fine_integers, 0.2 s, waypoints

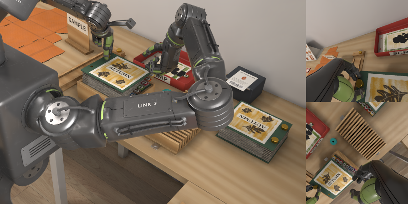R 433 -157 1021, -6 89 -46, 3 -46 -89, 21, tips 15 29 124, 24 64 125, 6 65 125, -10 40 66, -21 39 60. L 505 75 915, 1 0 -100, -81 -58 0, 26, tips 15 -26 124, 24 -68 126, 6 -67 125, -10 -40 66, -21 -39 60. Base. Camera -381 -716 1632, 66 43 -62, 59 -80 7
43321,-15714,102129,-20496,-607,410,2059,1489,2899,12441,2360,6436,12541,649,6478,12506,-1010,4027,6589,-2095,3912,5953,50504,7473,91461,27942,-14348,136,2641,1536,-2627,12387,2382,-6789,12552,617,-6748,12503,-950,-4012,6563,-2103,-3936,5957,0,0,0

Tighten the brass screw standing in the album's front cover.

43318,-15713,102116,-20497,-608,410,2046,1489,2884,12429,2388,6393,12482,651,6472,12509,-1012,4018,6523,-2060,3909,5965,50365,7368,91346,30482,-7561,-11,2689,1547,-2619,12378,2319,-6858,12575,619,-6799,12578,-952,-4012,6563,-2083,-3937,5972,12,3,0
